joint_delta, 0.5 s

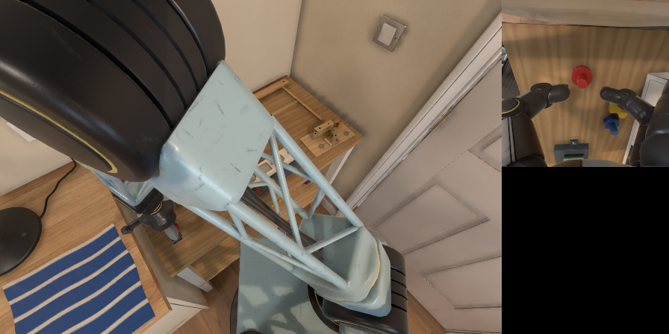R joints -76 33 -9 127 9 18 22, 267 480 855, 5 3 -100, 79 61 6, 42, tips 0 -34 158, 30 123 159, 0 31 161, -30 122 159. Torso joints 510. Base. Head 1 59. Camera 8 205 1646, 52 1 -85, 2 -100 0

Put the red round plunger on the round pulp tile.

R504514507502504483498488t500506500i500502498m500494499r500503498 B500500500 E500501
